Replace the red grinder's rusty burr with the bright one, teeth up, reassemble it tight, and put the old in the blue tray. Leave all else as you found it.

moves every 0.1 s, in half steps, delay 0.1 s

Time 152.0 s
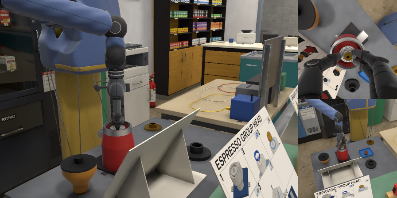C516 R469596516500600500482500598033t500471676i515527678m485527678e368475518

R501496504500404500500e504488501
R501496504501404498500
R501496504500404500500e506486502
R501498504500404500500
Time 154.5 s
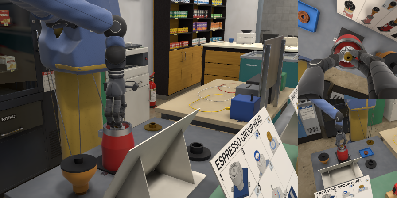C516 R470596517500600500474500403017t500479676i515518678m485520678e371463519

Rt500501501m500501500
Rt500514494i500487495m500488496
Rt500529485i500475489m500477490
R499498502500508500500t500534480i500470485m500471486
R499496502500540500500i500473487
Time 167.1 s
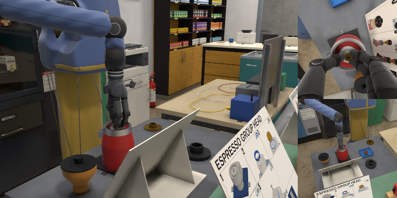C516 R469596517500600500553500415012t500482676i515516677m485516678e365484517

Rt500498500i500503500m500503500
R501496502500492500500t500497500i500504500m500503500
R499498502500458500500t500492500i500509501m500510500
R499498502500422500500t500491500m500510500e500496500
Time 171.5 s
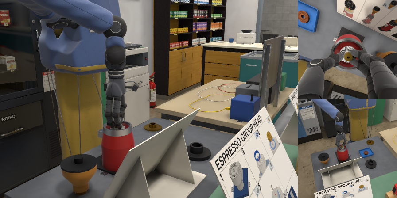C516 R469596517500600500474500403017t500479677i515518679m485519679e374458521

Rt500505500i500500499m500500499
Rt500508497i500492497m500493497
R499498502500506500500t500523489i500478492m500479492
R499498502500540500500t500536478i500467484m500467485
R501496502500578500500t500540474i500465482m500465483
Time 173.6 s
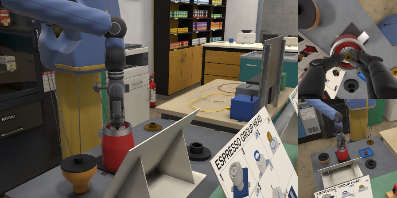C516 R469596515500600500498500600009t500483675i515514677m485516677e367474518

R500496506500596500500e501518498
R502496507499596502500
R502496507499596502500
R502496507498596499500e496516499
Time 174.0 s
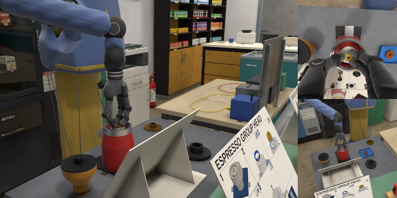C516 R468596516500600500572500570009t500483676i515514677m485516677e366479517

R502496507498596499500
R502496507500596500500
R505496505500596500500e502514499
R505496505500596500500
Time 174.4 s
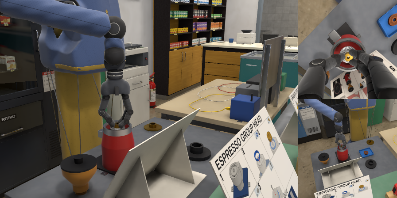C516 R468597516500600500600500504009t500483675i515514677m485516677e365481517

R505496505500596500500
R503496505500596500500i500469484e498516499
R503496503500596500500
R503496503500588500500e500510500
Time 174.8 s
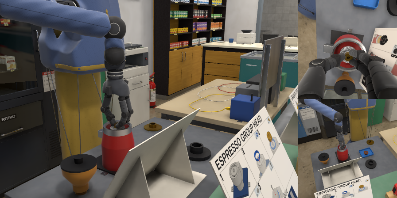C516 R469597517500600500577500436009t500483675i515514677m485516677e365484517

R503496503500552500500
R503496503500516500500
hold
hold
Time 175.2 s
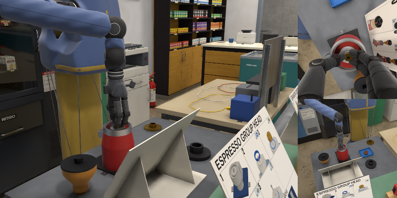C516 R469597517500600500552500415009t500483675i515514677m485516677e365485517

Rt500529484i500477489m500476489e506492500
R501494502t500509497i500493498m500493498
Rt500499500i500501500m500501500
Rt500498500i500502500m500502500
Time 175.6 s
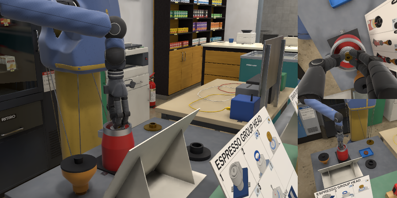C516 R469596517500600500553500415012t500481676i515514678m485517678e365483517

Rt500498499i500503499m500503499
R499498502500494500500t500497499i500505499m500503499
R499498502500460500500t500491500i500512500m500508500e504494501
R499496502500424500500t500491501i500511501
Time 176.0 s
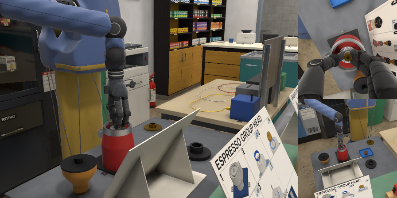C516 R469597517500600500558500418020t500478675i515519677m485521677e365482517

R499494502500406500500t500496501i500507501
R498496501500404500500i500502500e504488501
R499498502500404500500
R502496501500404500500
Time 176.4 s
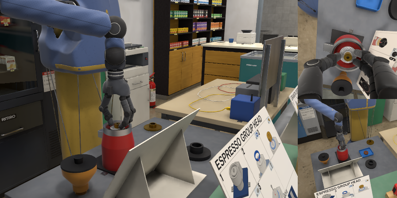C516 R469596516500600500597500474033t500472677i515527678m485527678e366479517

R499498502500404500500e504488501
R499496502500404500500
R501496502498404499500
R501496502500404500500e502486501
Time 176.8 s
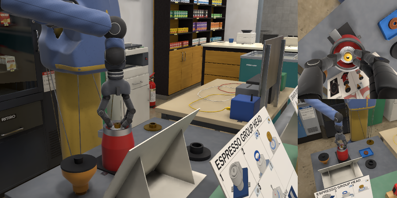C516 R469596516500600500589500545033t500472677i515527678m485527678e367477517

R501498502500404500500
R502496501500404500500
R499498502500404500500e506488502
R501496502501404498500
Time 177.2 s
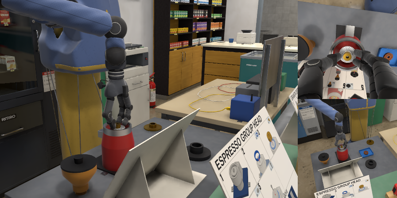C516 R469596516500600500544500590033t500472677i515527678m485527678e368474518

R501496502501404498500e508488502
R501496502500404500500
R503496503498404499500e508482502
R503496505498404499500
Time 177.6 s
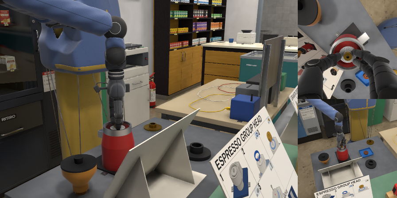C516 R469596516500600500473499596033t500472677i515527678m485527678e369471518

R501496504500404500500
R501498504500404500500e506488502
R499496504500404500500
R499496504500404500500e505480503
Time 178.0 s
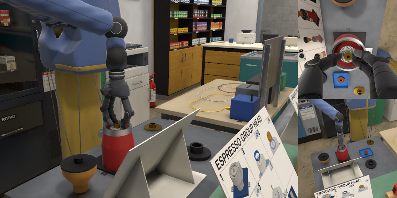C516 R470596516500600500411500546033t500472677i515527678m485527678e371466519

R501498504501404498500
R501496504500404500500
R498496506500404500500e512486503
R500496506500404500500
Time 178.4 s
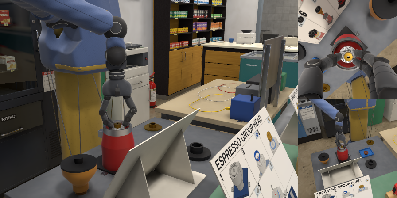C516 R470596517500600500403500475033t500472677i515527678m485527678e373461520

R499496504500404500500e509482505
R499496502501404498500
R497496503501404498500e511484505
R497496503500414500500
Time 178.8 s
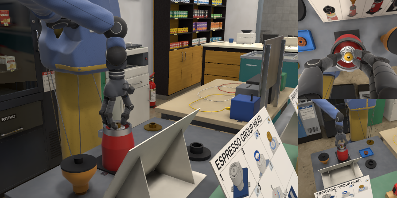C516 R470596517500600500445500417033t500472677i515527678m485527678e375457521

R499496504500448500500
hold
hold
R501496502t500501500
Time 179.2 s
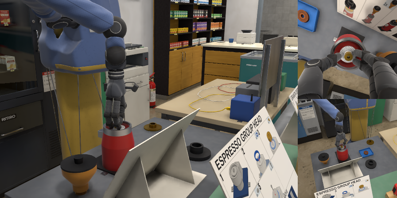C516 R469596517500600500475500403033t500472677i515527678m485527678e376455522

R501496502500500500500t500505500i500496500m500496500
Re495518495
Rt500505500i500496500m500496500e489526493
Rt500505500i500496500m500496500e489526493
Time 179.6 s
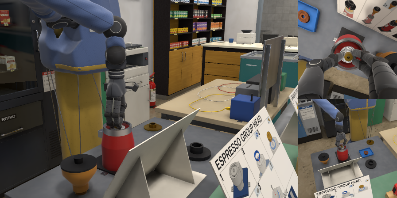C516 R469596517500600500474500403024t500477676i515524678m485524678e374457521

Rt500505500i500496500m500496500e491526494
Rt500505500i500496500m500496500e493524494
Rt500499500i500496500m500496500e495526495
Rt500499500i500496501m500496501
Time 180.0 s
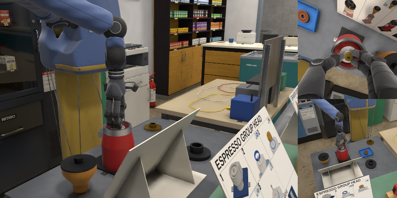C516 R469596517500600500474500403017t500480677i515519678m485520678e373462520

Ri500496500m500501500e495516497
Rt500509497i500496498m500495498
Rt500525488i500484492m500483492
R501498504498508499500t500532483i500478489m500476489
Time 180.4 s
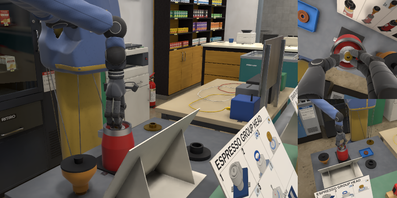C516 R469596517500600500474500403013t500482676i515516677m485517677e372463519

R501496502498540499500t500532482i500477489m500476489
R501494502500576500500t500533482i500476489m500475489
R500494500500592500500t500535480i500474488m500472487e495518497
R500494500500594500500t500538476i500471485m500469484
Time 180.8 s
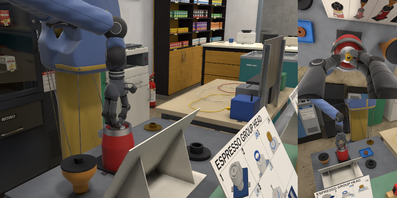C516 R470597517500600500433500426010t500483675i515515676m485517677e371466519

R499494502500596500500t500539475i500471485m500468484
R499494502500596500500t500539476
R499494504500594500500e499518498
R497494503500592500500
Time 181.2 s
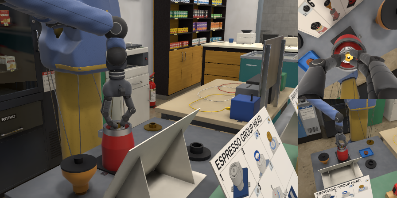C516 R470597516500600500402500480010t500483675i515515676m485517677e370470518

R497494503500590500500e500504500
R497494505500590500500
R498494506499592502500e499510498
R498494506500594500500
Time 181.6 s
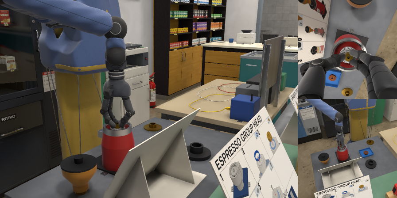C516 R470597516500600500416500555010t500483675i515515676m485517677e369472518

R498494506500594500500
R498494506500594500500e494514498
R498494508500596500500
R500494508500596500500
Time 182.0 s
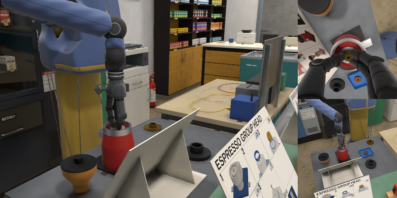C516 R469597515500600500465500594010t500483675i515515676m485517677e368474518

R500494508500594500500e501520498
R500494508499594502500e501512498
R502494509500594500500e502516499
R502494509500594500500e494514498
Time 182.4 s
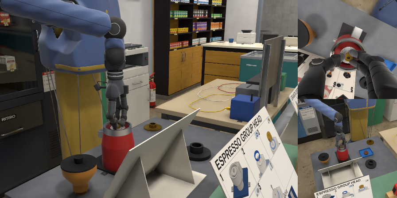C516 R469597515500600500536500593010t500483675i515514676m485517677e367477517

R502494507500596500500
R502494507500596500500
R504494507500594500500e501516498
R504494507500594500500
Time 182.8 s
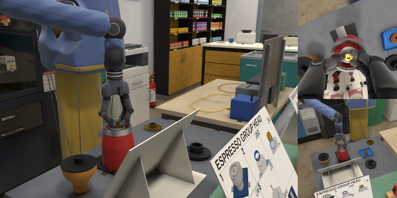C516 R468597516500600500592500539010t500483675i515514676m485517677e365481517

R505494505500596500500
R505492505500594500500e498512499
R505492505500590500500e502496501
R505492503500584500500e510468503
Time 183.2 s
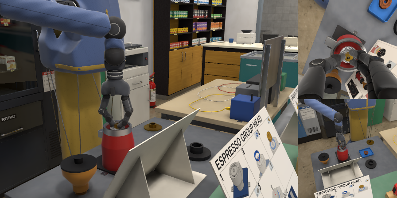C516 R468597517500600500597500478009t500483675i515513676m485517677e365483517

R505494503500578500500e515448504
R503492503500568500500i500475487e512466503
R504492501500558500500e502492501
R501494498500546500500i500479489m500465482e498504499
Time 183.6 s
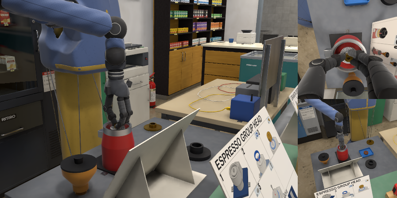C516 R469597517500600500572500430007t500484675i515508674m485519678e367476517

R501494498498536499500t500537477i500483491
R501494498498526499500t500537477i500490495
hold
hold
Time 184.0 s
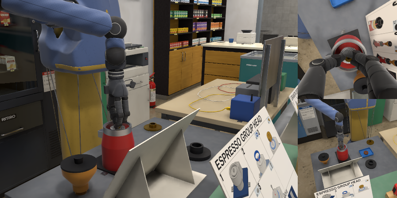C516 R469597518500600500553500415002t500484675i515498670m485520678e367477517

Rt500531483i500494496m500470486
Rt500513495i500498499m500488496
R499492498t500499500i500501500m500501500
Rt500498500i500502500m500501500
R499492498t500497500i500504501m500502500
Rt500497500i500506501m500503500
R498490499500500500500t500491500i500524506m500508500
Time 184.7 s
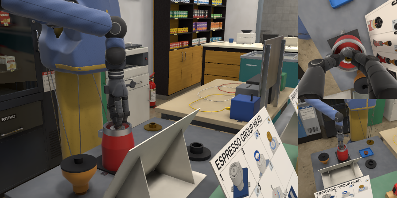C516 R469596517500600500553500415008t500480676i515498670m485522678e367476517

Rt500490500i500532508m500505500
Rt500494501i500535508m500502500
Ri500525506
Ri500504502
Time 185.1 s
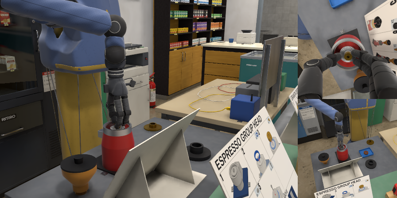C516 R469596517500600500553500415035t500471676i515530678m485527678e366476517

Ri500494500
hold
hold
R501476504500498500500t500492500i500507500m500509500
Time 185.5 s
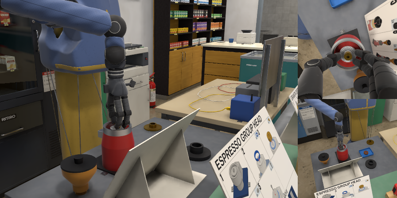C516 R469595517500600500553500415034t500471677i515528678m485527678e367476517

R503456511500492500500t500489500i500511500m500512500
R514452539500478500500e513456506
R526462573500464500500e537444508
R535480599499460502500e553464504
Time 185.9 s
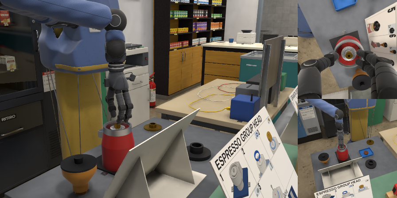C516 R470589520501600500560500420053t500462677i515537678m485537678e367471518

R539500610499462502500e560492500
R541512610502462501500e564498501
R540518612502462501500e570504500
R539524610502462501500e576510502
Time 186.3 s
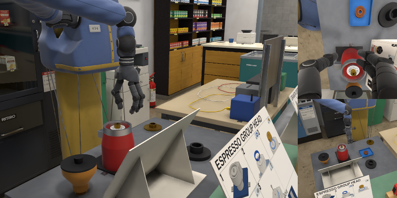C516 R479588542500600499581500441056t500460677i515539678m485539678e381465519

R539534610502462499500e579516505
R537542607501462498500e585522508
R536544603501462498500e590528512
R536546603502462501500e590534512
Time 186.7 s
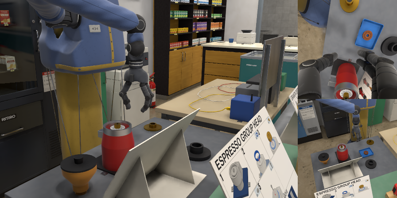C516 R487596566500600499594500467056t500460677i515539678m485539678e400467521

R536548603502462501500e595536517
R536548603501462498500e595536524
R536546603501462498500e594536528
R536546603501462498500e598540535
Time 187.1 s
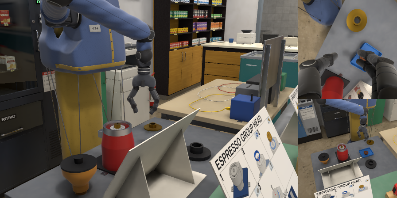C516 R495607588499600499600500495056t500460677i515539678m485539678e423474525

R535548601501464498500e592546535
R531550593502464501500e580566534
R527550578502468501500e564560530
R517544550501476498500e542544522
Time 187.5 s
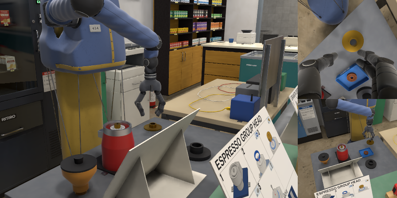C516 R504620611499600500596501526056t500460677i515539678m485539678e448487536

R510532525501484498500
R501516511501490498500
hold
hold
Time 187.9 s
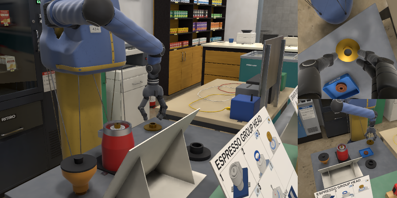C516 R506626616500600500593500537056t500460677i515539678m485539678e451491538

hold
hold
R501516502
R501532502
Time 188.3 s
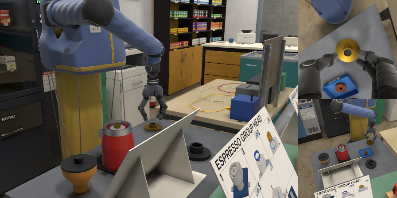C516 R506627616500600500593500537056t500460677i515539678m485539678e452492538

R499534502
R499530502
R499524504
R501516502
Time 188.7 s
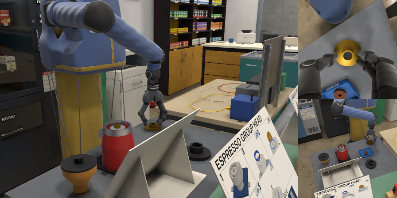C516 R505634616500600500593500537056t500460677i515539678m485539678e452497538

R501506502
hold
R499498502
hold
hold
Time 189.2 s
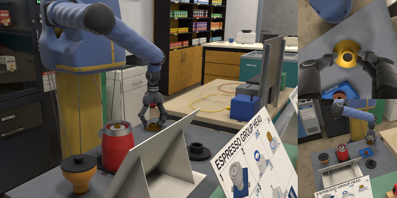C516 R506635616500600500593500537056t500460677i515539678m485539678e452499538

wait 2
Rt500505500i500494500m500495500
hold
Rt500505500i500494500m500495500
Rt500506500i500494500m500494500
Rt500506500i500494500m500494500
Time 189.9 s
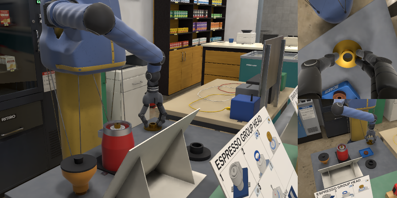C516 R506635616500600500593500537045t500465677i515533678m485534678e452499538

Rt500506500i500494500m500494500
Rt500506500i500494500m500494500
Rt500501500i500494500m500494500
Ri500499500m500494500
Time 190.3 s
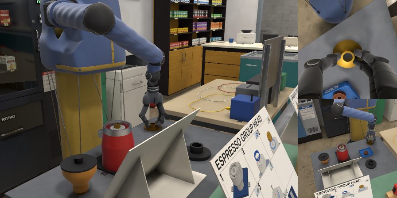C516 R506635616500600500593500537033t500471677i515526679m485527679e452499538

Rt500510497i500493498m500494498
Rt500528489i500480493m500482493
Rt500542478i500468486m500470486
Rt500544476i500465484m500467485
Rt500544476m500466485
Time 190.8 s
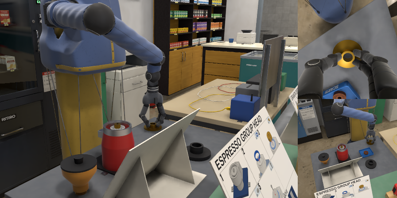C516 R506636616500600500593500537028t500474676i515525678m485525678e452499538

Ri500465484
hold
R499492504
R499484502e502486499
R499468498
R496450491
